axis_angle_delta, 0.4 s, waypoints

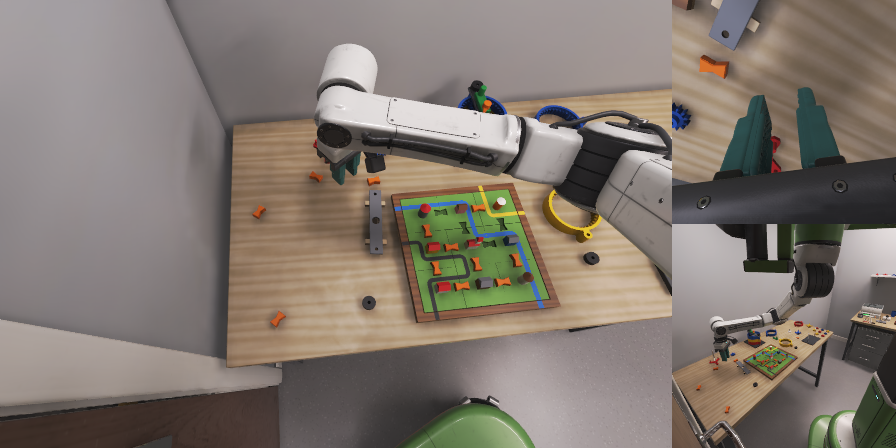R 812 -39 84, -1 0 -100, -20 98 0, 24. Base. Head -30 65. Camera 495 165 645, 37 -21 -91, -50 -87 0

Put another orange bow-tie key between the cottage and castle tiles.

position: 6.1 3.2 -1.7; rotation: 0.00 -0.06 1.00 12.3; gripper: 2.3
base: 0.0 0.0 0.0
head: -0.1 -0.1
